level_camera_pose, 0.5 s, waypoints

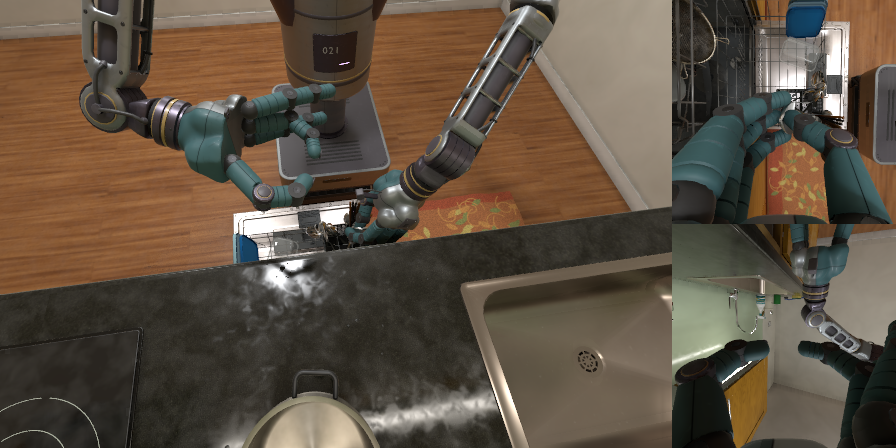R -23 476 356, 96 22 -18, 17 6 98, 44, tips 0 -38 208, 37 164 206, 0 35 210, -37 164 207. L 96 827 400, -42 90 -6, -15 -1 99, 0, tips 0 13 231, 37 -1 231, 0 -15 236, -37 2 228. Camera 1499, 2 89 45, 100 -3 0
R494619339596522482517506598044t500500500i500500500m500500500r500500500 L524707350458590494485499599000t500500500i500500500m500500500r500500500

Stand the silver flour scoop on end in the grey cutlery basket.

R494619339596523482517506598045i500499500r500499501 L523730343457589484483509598000t500485494i500503498m500526488r500503499
